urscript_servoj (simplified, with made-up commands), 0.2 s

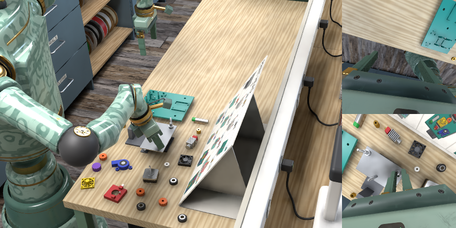R joints 82 39 -98 113 80 -80 79, 467 -122 52, 30 14 -94, 42 -91 0, 15. L joints 95 65 -92 113 121 -105 64, 432 317 151, 1 0 -100, -29 -96 0, 110. Torso joints 358. Base. Camera 563 -1274 1055, -3 79 -61, 100 -1 -6
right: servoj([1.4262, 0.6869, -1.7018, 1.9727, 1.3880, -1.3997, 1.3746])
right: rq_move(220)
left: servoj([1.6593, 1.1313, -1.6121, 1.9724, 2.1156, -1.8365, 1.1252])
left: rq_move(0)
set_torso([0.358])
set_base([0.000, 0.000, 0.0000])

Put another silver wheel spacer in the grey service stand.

right: servoj([1.4138, 0.6880, -1.7042, 1.9667, 1.3731, -1.3900, 1.3694])
right: rq_move(232)
